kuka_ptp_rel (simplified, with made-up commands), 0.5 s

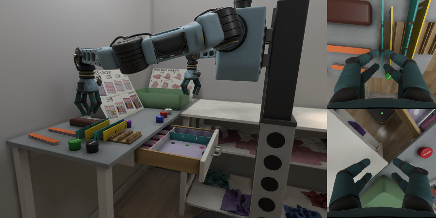R joints 61 88 -70 133 83 -84 -3, 341 -313 220, 0 0 -100, 66 75 0, 46, tips 19 -31 131, 19 32 131, -19 31 131, -19 -31 131. L joints 69 33 -65 62 68 -92 32, 591 259 187, 0 0 -100, -99 -13 0, 9, tips 19 13 131, 19 -13 131, -19 -12 131, -19 12 131. Torso joints 700. Base. Camera -50 875 384, 42 -88 -21, -90 -44 2

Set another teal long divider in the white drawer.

R: PTP_REL {A1 0.05, A2 0.00, A3 0.05, A4 0.01, A5 0.07, A6 -0.07, A7 0.00}
L: PTP_REL {A1 -2.18, A2 -1.19, A3 -2.58, A4 -2.91, A5 -0.04, A6 4.96, A7 -0.74}
L: GRIP(8.8)
